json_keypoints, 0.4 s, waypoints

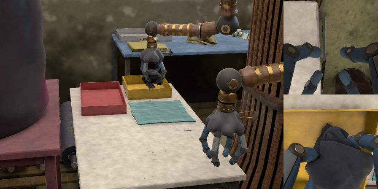R 332 -571 89, -1 1 -100, 73 68 0, 27, tips 0 -24 179, 54 0 178, 0 23 179, -23 1 179. L 293 397 112, 0 0 -100, -73 69 0, 59, tips 0 39 179, 39 0 179, 0 -39 179, -39 0 179. Base. Camera 815 1563 808, -18 -92 -35, -98 19 1
{"right": {"points": [332.4, -572.1, 209.2, 314.3, -586.9, 89.1, 348.8, -554.4, 89.3], "thumb": [0.0, -23.5, 179.1], "index": [54.1, -0.1, 178.1], "middle": [0.4, 23.5, 178.6], "ring": [-23.4, 0.6, 178.8]}, "left": {"points": [292.4, 397.5, 231.8, 264.4, 424.3, 111.6, 321.5, 370.3, 112.0], "thumb": [0.0, 39.1, 178.8], "index": [38.8, 0.0, 179.0], "middle": [0.0, -39.2, 179.2], "ring": [-38.9, 0.0, 179.0]}, "base": [0.0, 0.0, 0.000]}

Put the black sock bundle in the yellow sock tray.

{"right": {"points": [352.4, -591.6, 175.4, 334.8, -607.4, 55.5, 368.7, -575.6, 55.3], "thumb": [0.0, -23.0, 178.9], "index": [53.8, -0.1, 177.9], "middle": [0.5, 23.2, 177.7], "ring": [-22.7, 0.4, 178.6]}, "left": {"points": [288.0, 387.8, 232.5, 259.6, 414.5, 112.4, 317.3, 360.9, 112.7], "thumb": [0.0, 38.8, 179.3], "index": [39.2, 0.0, 179.1], "middle": [0.0, -39.5, 179.3], "ring": [-39.3, 0.0, 179.1]}}
